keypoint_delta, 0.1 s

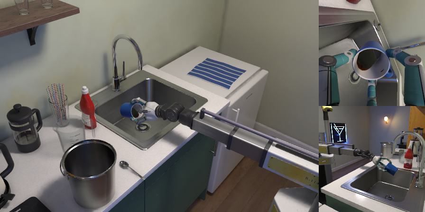R -92 923 1217, -75 39 53, 33 -47 82, 72, tips 0 -44 146, 37 21 146, -40 22 146. Camera 973, 2 59 81, 100 -3 0

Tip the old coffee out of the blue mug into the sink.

R504487497494469520491480491t500525494i475481491m527483491
